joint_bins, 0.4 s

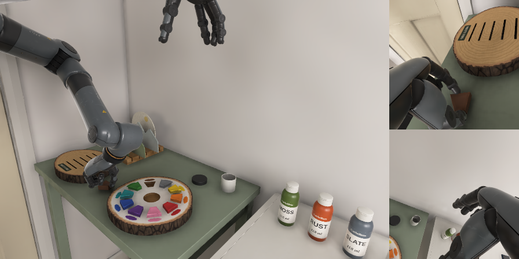R joints 84 51 -44 106 -114 102 -116, 505 -22 467, 0 0 -100, 100 0 0, 96, tips 17 -13 122, 29 106 123, 6 107 125, -18 107 121. L joints 56 52 -96 116 74 -95 -126, 354 221 25, 17 18 -97, 84 -54 5, 14, tips 16 -25 123, 25 -68 124, 6 -44 71, -13 -40 63. Torso joints 746. Camera 204 -500 453, 53 78 -33, 83 -55 3

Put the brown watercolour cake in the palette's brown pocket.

128 128 128 128 128 128 128 255 128 128 128 128 128 128 128 128 128 128 128 128 151 121 128 138 130 105 102 0 128 127 128 128 130 127 128 128 126 128 128 126 128
